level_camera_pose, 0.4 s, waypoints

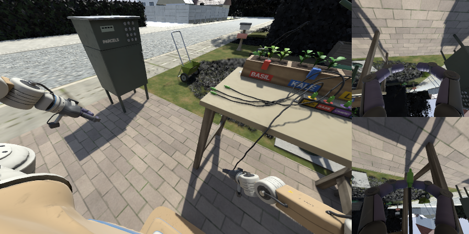R 326 701 295, 12 82 56, -97 -3 25, 8, tips 0 -13 129, 0 12 129. L -374 368 408, 25 82 51, -84 -8 53, 25, tips 0 21 130, 0 -20 130. Base. Head 29 42. Camera 1149, 0 67 74, 100 0 0
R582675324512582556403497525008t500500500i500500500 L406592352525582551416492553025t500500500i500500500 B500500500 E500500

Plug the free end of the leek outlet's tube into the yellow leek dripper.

R581671321512582556403497525000t500515492i500477485 L406592352525582551416492553024i500499501
